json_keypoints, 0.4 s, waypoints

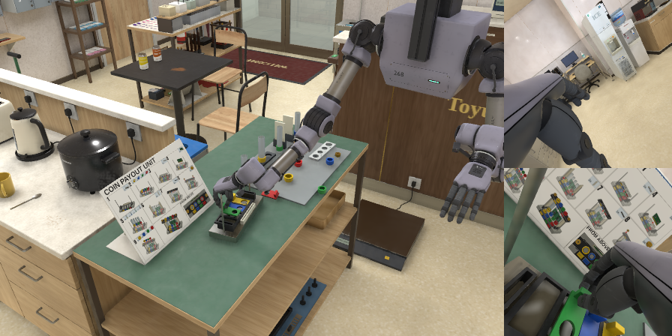R 557 -485 74, -5 -11 -99, 34 -94 9, 4, tips 15 38 124, 21 57 125, 5 57 126, -12 43 56, -28 40 51. L 470 294 367, 34 -3 -94, -94 -3 -33, 96, tips 15 12 123, 26 -105 124, 5 -106 125, -16 -106 122, -40 -102 103. Base. Camera 1531 510 1116, -64 -55 -53, -64 77 -3
{"right": {"points": [563.4, -471.3, 192.8, 553.0, -473.7, 72.7, 561.0, -496.1, 74.8], "thumb": [14.5, 37.9, 124.4], "index": [21.3, 57.1, 125.4], "middle": [5.0, 56.6, 125.6], "ring": [-11.8, 42.7, 55.7], "little": [-27.8, 40.5, 50.7]}, "left": {"points": [430.1, 297.7, 480.0, 415.7, 292.1, 347.6, 525.0, 295.1, 386.4], "thumb": [15.0, 12.0, 123.1], "index": [25.9, -105.4, 124.4], "middle": [5.0, -106.2, 125.3], "ring": [-16.1, -106.3, 121.7], "little": [-39.7, -102.0, 103.2]}, "base": [0.0, 0.0, 0.000]}

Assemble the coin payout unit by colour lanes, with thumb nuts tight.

{"right": {"points": [564.1, -469.5, 188.4, 554.4, -473.7, 68.4, 561.1, -492.5, 70.2], "thumb": [18.0, 66.2, 112.2], "index": [20.3, 40.4, 118.5], "middle": [5.0, 42.1, 118.2], "ring": [-11.6, 42.7, 55.6], "little": [-27.4, 39.7, 51.2]}, "left": {"points": [430.2, 297.6, 480.0, 415.8, 292.0, 347.6, 525.1, 295.0, 386.4]}}
